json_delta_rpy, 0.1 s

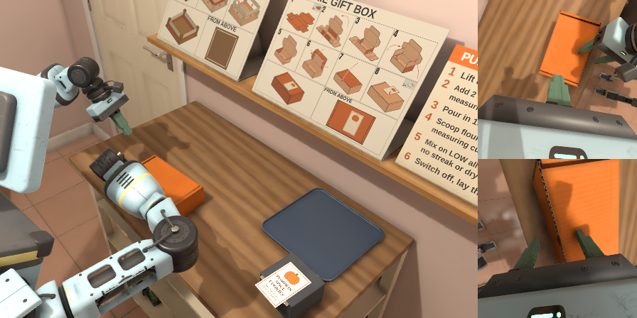R 532 0 925, 42 12 -90, 91 -7 41, 72. L 606 117 1071, 20 -45 -87, -98 -10 -17, 0. Base. Camera 31 -830 1815, 59 51 -63, 65 -76 0

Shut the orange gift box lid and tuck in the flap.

{}
